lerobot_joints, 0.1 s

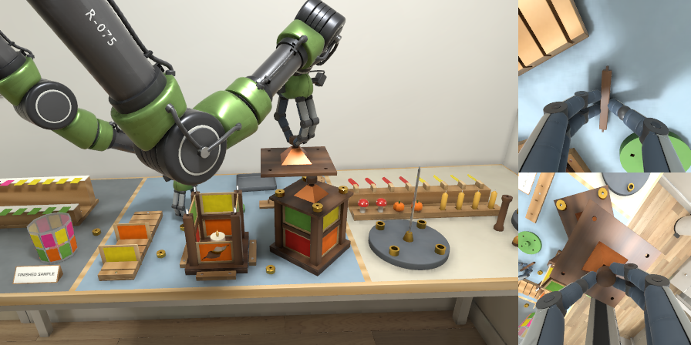R joints 5 22 98 39 -109 114, 585 -207 359, -1 -5 -100, -20 -98 6, 16, tips 0 -17 145, 12 16 146, -12 17 145. L joints -2 21 39 -15 -28 -156, 580 212 18, -10 -2 -99, 98 18 -10, 8, tips 0 13 145, 12 -12 146, -12 -11 147. Torso joints 843. Base. Camera -35 -636 624, 69 59 -42, 64 -77 -4
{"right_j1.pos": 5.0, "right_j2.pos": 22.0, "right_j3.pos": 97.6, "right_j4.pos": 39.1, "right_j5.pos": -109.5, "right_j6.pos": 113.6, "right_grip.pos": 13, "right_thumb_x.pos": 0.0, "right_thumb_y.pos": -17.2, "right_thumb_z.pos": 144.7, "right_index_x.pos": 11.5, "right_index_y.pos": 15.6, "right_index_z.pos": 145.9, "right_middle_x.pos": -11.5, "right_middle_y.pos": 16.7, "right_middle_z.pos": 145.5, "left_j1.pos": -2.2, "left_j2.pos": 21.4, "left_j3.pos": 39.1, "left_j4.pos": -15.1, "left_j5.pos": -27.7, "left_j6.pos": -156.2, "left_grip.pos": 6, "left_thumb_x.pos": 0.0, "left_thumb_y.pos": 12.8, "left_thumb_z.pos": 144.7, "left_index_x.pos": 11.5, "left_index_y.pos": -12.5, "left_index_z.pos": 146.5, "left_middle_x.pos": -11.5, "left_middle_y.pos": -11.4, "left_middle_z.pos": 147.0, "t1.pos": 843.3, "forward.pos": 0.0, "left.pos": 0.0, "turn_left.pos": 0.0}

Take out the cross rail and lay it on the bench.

{"right_j1.pos": 4.9, "right_j2.pos": 22.1, "right_j3.pos": 97.5, "right_j4.pos": 39.1, "right_j5.pos": -109.5, "right_j6.pos": 113.7, "right_grip.pos": 1, "right_thumb_x.pos": 0.0, "right_thumb_y.pos": 4.2, "right_thumb_z.pos": 135.4, "right_index_x.pos": 11.5, "right_index_y.pos": -4.0, "right_index_z.pos": 137.2, "right_middle_x.pos": -11.5, "right_middle_y.pos": -3.6, "right_middle_z.pos": 136.0, "left_j1.pos": -2.2, "left_j2.pos": 21.5, "left_j3.pos": 38.8, "left_j4.pos": -15.6, "left_j5.pos": -27.7, "left_j6.pos": -155.3, "left_grip.pos": 9, "left_thumb_x.pos": 0.0, "left_thumb_y.pos": 15.8, "left_thumb_z.pos": 144.7, "left_index_x.pos": 11.5, "left_index_y.pos": -15.5, "left_index_z.pos": 146.5, "left_middle_x.pos": -11.5, "left_middle_y.pos": -13.4, "left_middle_z.pos": 147.0, "t1.pos": 843.2, "forward.pos": -0.1, "left.pos": -0.1, "turn_left.pos": 0.0}
